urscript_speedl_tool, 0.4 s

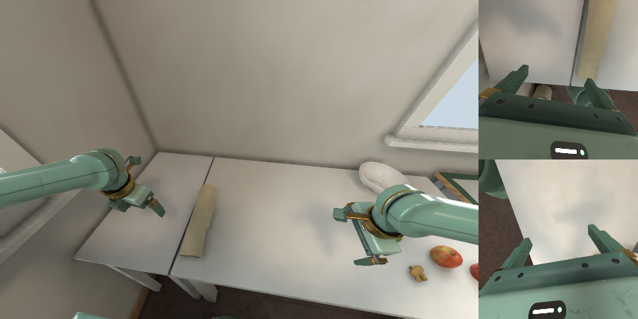R 315 468 190, 3 99 17, -1 -17 99, 110. L -298 450 272, 2 99 13, 96 2 -26, 110. Base. Head 8 42. Camera 659, 0 67 74, 100 0 0

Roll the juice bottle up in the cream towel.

speedl(in_tool([0.001, -0.002, -0.002, 0.00, 0.00, 0.00]), a=5) # right
rq_move(0) # right
speedl(in_tool([-0.005, -0.001, -0.003, 0.00, 0.00, 0.01]), a=5) # left
rq_move(0) # left
set_base([0.000, 0.000, 0.000])
set_head([0.00, 0.00])
